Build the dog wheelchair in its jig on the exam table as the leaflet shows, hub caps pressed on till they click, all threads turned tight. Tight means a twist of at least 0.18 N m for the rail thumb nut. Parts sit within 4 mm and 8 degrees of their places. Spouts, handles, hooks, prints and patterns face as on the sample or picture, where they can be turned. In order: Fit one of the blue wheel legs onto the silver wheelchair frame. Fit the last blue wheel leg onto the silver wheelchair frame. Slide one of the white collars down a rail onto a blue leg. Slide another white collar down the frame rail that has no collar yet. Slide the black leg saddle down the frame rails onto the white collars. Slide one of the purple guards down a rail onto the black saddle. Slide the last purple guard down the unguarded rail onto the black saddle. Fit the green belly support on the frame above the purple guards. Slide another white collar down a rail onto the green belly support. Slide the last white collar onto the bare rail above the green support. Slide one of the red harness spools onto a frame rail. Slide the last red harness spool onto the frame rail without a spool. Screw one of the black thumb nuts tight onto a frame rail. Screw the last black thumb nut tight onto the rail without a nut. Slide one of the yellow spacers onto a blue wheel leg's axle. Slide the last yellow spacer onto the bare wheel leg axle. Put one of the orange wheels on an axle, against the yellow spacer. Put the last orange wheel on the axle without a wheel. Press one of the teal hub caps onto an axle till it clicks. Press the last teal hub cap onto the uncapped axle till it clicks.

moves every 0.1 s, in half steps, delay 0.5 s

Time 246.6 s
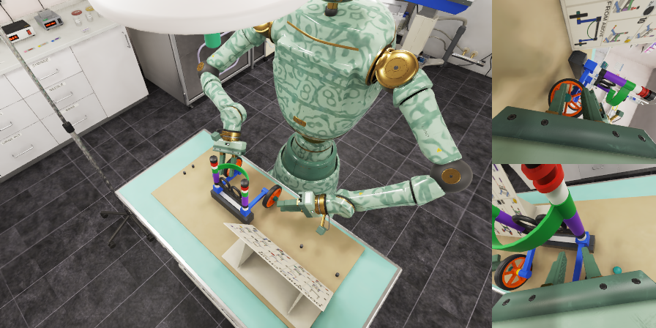C552 R477714408484574434407511535030e459671511 L527721378411542518457410498028e634655363

R506548519499496502500
R503534510
R501514503
hold
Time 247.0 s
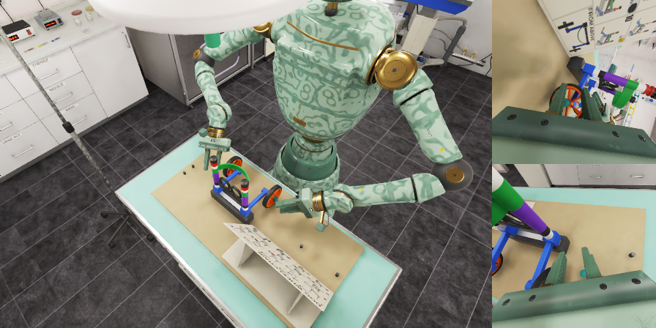C552 R464720418482572432404502527030e455665523 L526720376414549513452413511028e636657365

hold
hold
R500512500
R500526500
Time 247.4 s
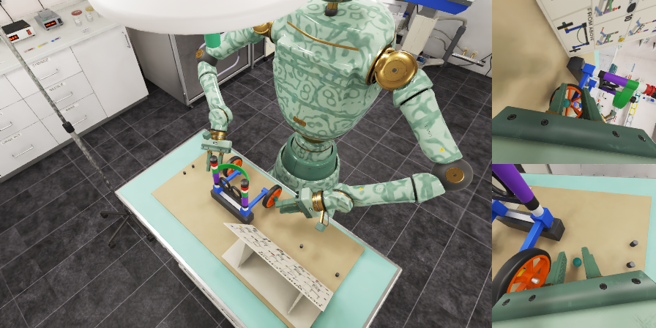C552 R465729423484571431403499523030e458667527 L526720376414549513452413511028e636657365

R502530501
R501526503
R501516503
R500508500
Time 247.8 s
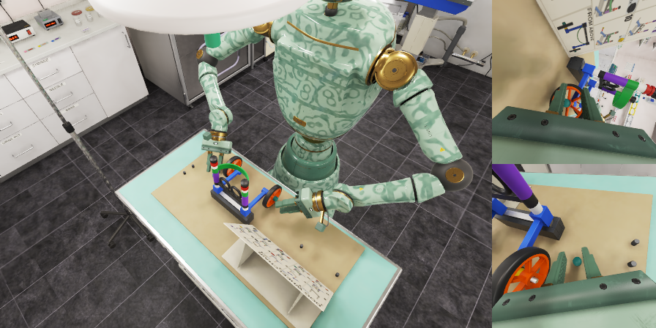C552 R465730423484571431403500523030e458667527 L526720376414549513452413511028e636657365

hold
hold
R500498500499500502470
hold
